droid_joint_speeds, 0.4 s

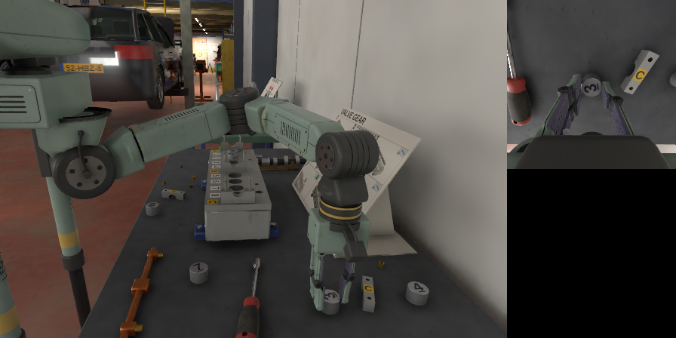R joints -28 104 90 102 76 87 16, 685 -205 35, 0 0 -100, 100 0 0, 33. Torso joints 602. Base. Camera 506 -662 418, 9 94 -33, 100 -9 2

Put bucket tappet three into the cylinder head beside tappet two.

[-0.05, 0.12, -0.16, -0.04, -0.15, 0.13, 0.05, 0.77, 0.000, 0.000, 0.000, 0.000]
